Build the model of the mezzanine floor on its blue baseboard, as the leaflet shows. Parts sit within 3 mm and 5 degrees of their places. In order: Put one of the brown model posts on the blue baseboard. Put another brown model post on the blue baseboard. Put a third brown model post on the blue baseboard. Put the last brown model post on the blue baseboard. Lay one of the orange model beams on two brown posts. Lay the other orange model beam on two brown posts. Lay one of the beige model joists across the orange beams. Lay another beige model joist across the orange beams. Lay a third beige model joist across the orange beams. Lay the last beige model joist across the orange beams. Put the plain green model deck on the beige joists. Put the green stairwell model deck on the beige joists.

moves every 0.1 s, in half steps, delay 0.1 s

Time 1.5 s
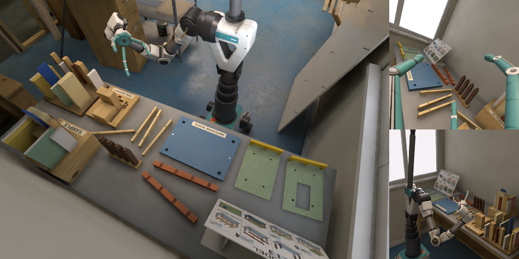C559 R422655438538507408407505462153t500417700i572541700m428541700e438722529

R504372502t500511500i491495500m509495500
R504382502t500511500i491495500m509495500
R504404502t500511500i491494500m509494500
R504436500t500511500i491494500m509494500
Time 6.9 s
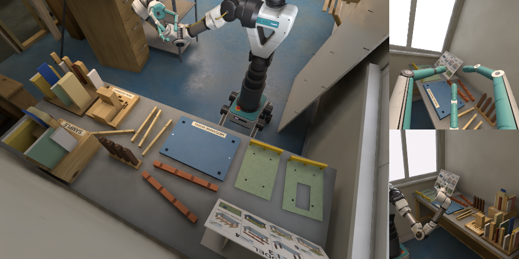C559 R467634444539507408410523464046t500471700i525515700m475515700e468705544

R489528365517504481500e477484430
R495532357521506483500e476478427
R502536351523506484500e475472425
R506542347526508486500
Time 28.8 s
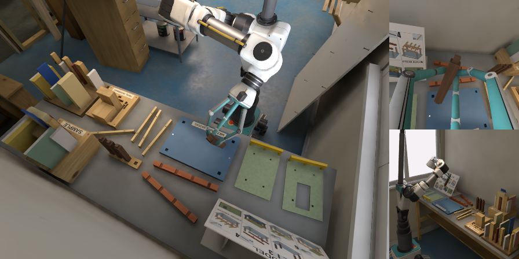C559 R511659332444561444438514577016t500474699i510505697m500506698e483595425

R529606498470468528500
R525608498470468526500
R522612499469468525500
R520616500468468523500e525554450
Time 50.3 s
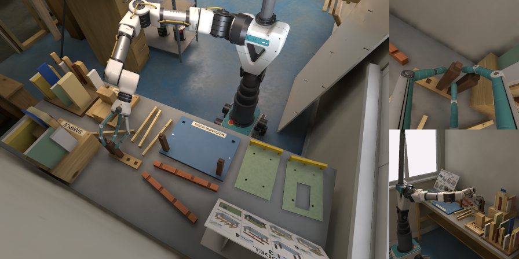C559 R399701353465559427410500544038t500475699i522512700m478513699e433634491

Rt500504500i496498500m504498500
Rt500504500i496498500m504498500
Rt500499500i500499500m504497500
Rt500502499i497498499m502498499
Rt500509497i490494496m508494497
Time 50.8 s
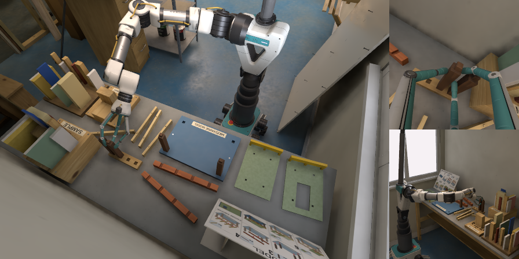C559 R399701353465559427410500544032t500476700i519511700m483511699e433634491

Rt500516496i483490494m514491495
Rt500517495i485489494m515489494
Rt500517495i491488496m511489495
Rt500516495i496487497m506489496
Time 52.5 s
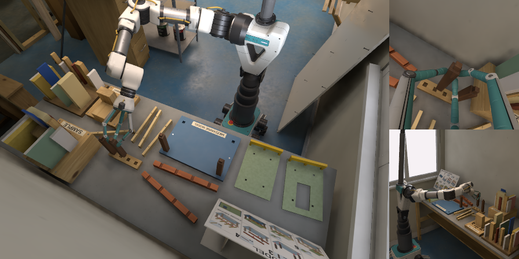C559 R412687346465559427410500544017t500478699i506509697m493509697e435627487

R640464458500498500500t500516496i494488496m507489496e516462441
R644470465e519460438
R647474472i496487497m506488496e520462441
R651478479e522466437
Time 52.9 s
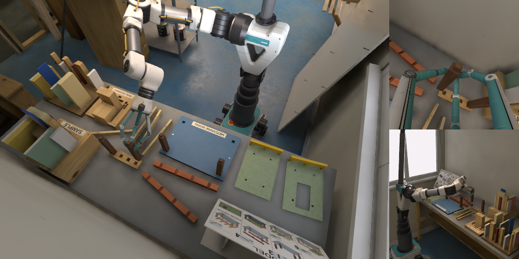C559 R434683340465559427410500543017t500477699i506509697m494509697e438620477

R652480486e524468438
R651484492500498500500e528464438
R651486501t500517495i496487496m504488496e530466439
R651488507e535462437
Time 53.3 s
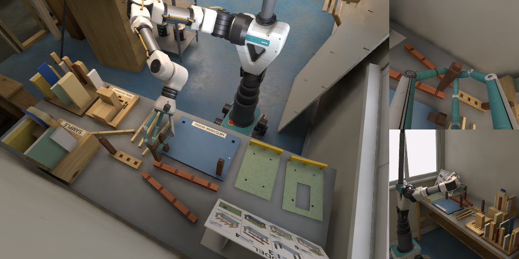C559 R458680337466559427410500543016t500477699i506508697m494508696e442614466

R651492516501498498500e538466436
R650494522i498487497m503489497e541468435
R648496528e546468433
R646498536e551468431
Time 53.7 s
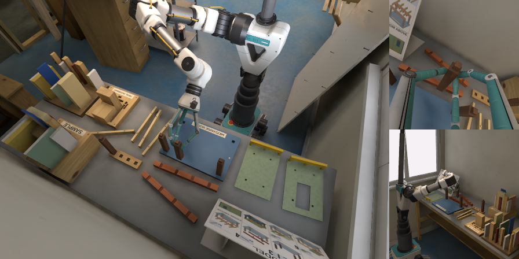C559 R479680340467559427409501542016t500476699i506508697m494508696e447609458

R646500542500498500500i492491496m507492496e555468433
R644502550e559468433
R641506558e565470431
R636510564e572470429
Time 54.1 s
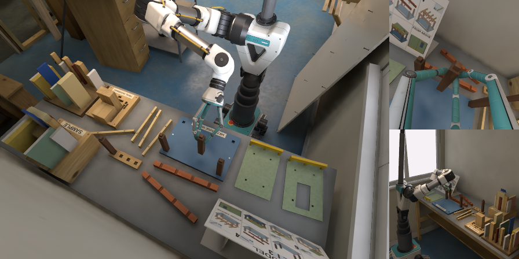C559 R504680347467559426409501541016t500477699i506509696m494509696e459602444

R633512570
R628518576500498500500
R624526581
R612536582e594492424
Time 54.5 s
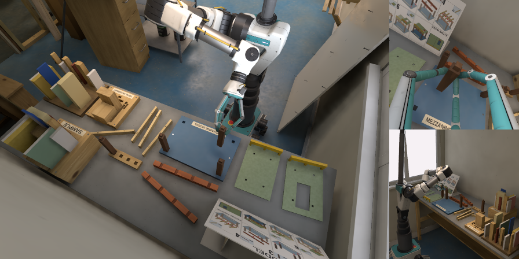C559 R525683358468559426409501541016t500477699i506509696m494509696e472599431

R596548575
R569556560
R542558537i494489496m506490497
R520546518
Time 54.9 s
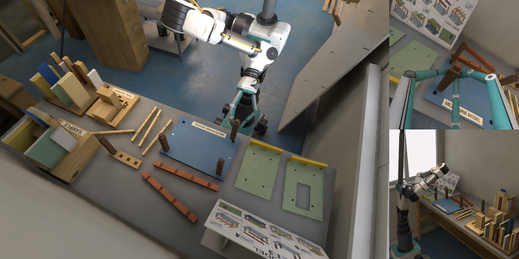C559 R537691368468559426409501540016t500477699i506509696m494509696e486600419

R507528508
R503512503
hold
R504500502
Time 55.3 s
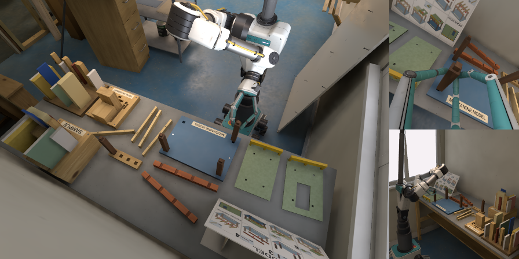C559 R538695369468559426409501540016t500477699i506509696m494509696e488602417

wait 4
R502500501
hold
hold
hold
Ri494488496m506489496
R502500501500498500500
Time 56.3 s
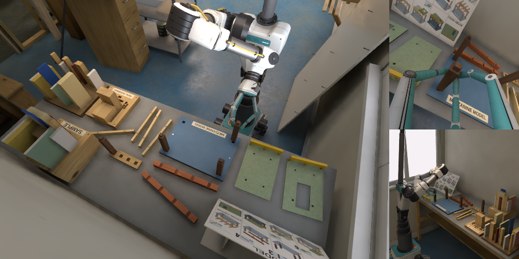C559 R538695369468559426409501540016t500477699i506509696m494509696e488602417

R502502501498498499500
R502504501498496499500
R502504501498496499500
R502504501498496499500
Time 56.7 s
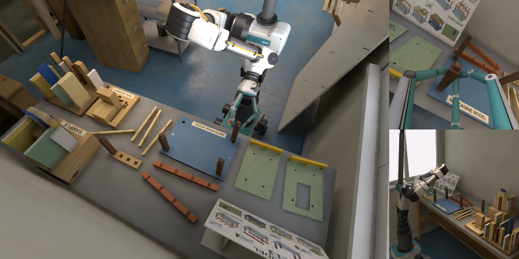C559 R538696369469559425408502539016t500477699i506509696m494508696e487603417

R500504500499496497500
R500504500
R500504500499496497500
R502506501
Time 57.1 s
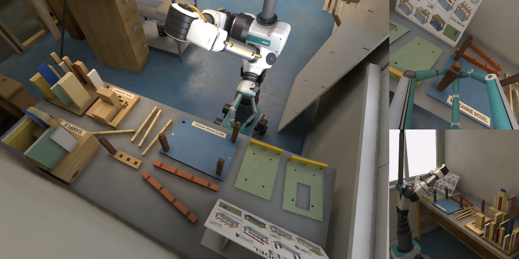C559 R538697369471559424407503537016t500477699i506509696m494508696e485604417

R502506501500498500500
R502508501
R502508501
R504508502i495487496m505489496
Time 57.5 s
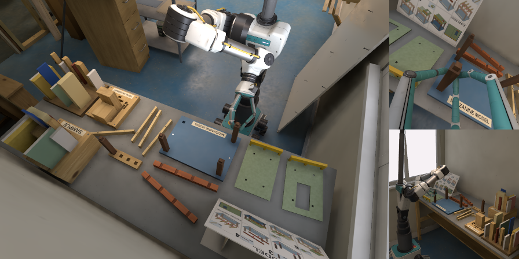C559 R538698369473559424407503536016t500477699i506509696m494508696e485605417

R504508502
R504510502
R502510501
R502512501
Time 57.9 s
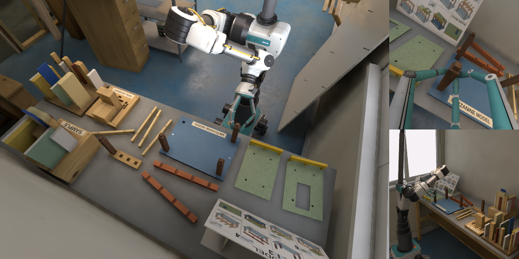C559 R538700369473559424407503536016t500477699i506508696m494508696e486606416

R502510501
R504508502
hold
hold
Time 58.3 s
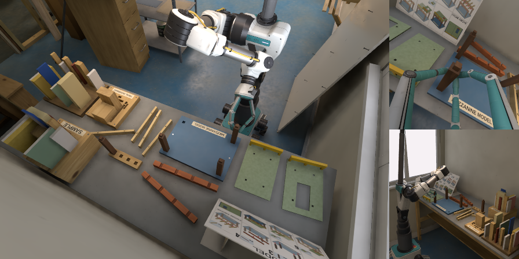C559 R538702369473559424407503536016t500477699i506508696m494508696e486607415

Rt500513497i495491497m504492498
Rt500504499i499497499m501497499
Rt500499500i501500500m499500500
Rt500499500i501501500m499501500
Rt500499500i502501500m498501500
Rt500498500i502501500m497501500
Rt500495500i508503501m492503501
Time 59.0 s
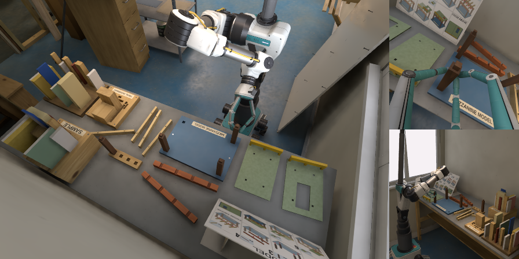C559 R538702369473559424407503536021t500474699i508510697m493510696e486607415

Rt500493500i514505502m486505502
Rt500496500i513504502m486504503
Rt500501500i509502502m490502502
hold
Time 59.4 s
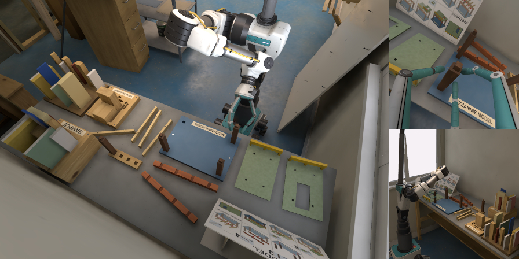C559 R538702369473559424407503536044t500468700i522515699m478514699e486607415

Ri502500500m498500500
hold
Ri501500500m499500500
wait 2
R505486509t500501500
R508472517
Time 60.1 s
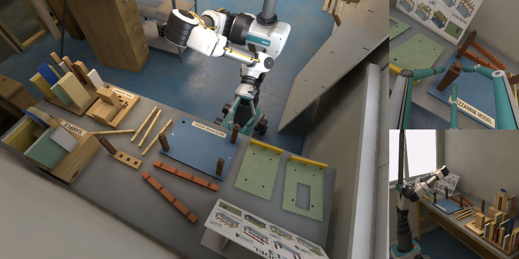C559 R538702369473559424407503536046t500470699i526515699m475515699e486607415

R512456527
R514448533e500462524
R512438527
R509430519
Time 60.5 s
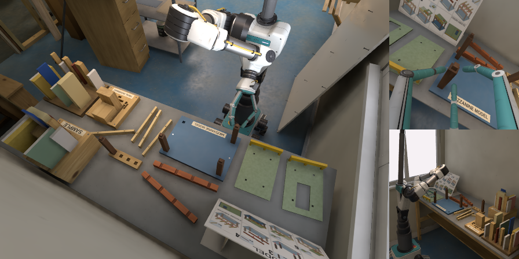C559 R539695373473559424407503536046t500471699i526515699m475515699e486604417

R507418510
R504412502
R503418497
R502434496
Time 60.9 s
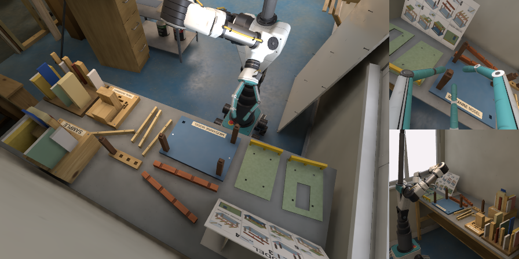C559 R540681374473559424407503536046t500471699i526515699m475515699e483595426

R501458498
hold
hold
hold
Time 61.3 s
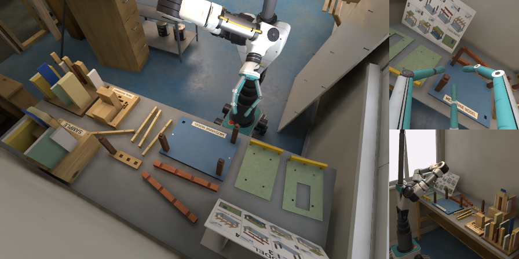C559 R539676374473559424407503536046t500471699i526515699m475515699e481593429

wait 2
B501507500
B502519500
R508500497 B503533500
B505545500
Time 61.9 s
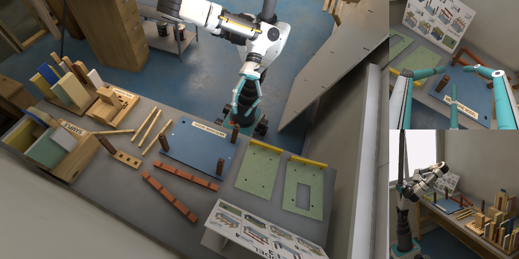C559 R541676372473559424407504536046t500471699i526515699m475515699e487593424

B506555500
B507561500
B507564500
B507564500
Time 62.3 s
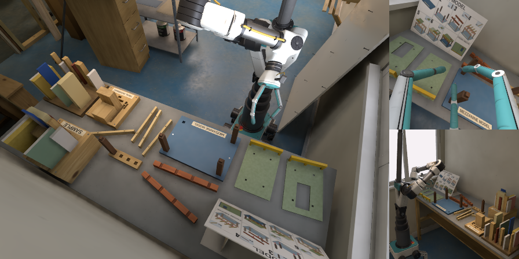C559 R563677356472559424407503536046t500471699i526515699m475515699e508593408

B507561500
B506555500
B505547500
B504536500
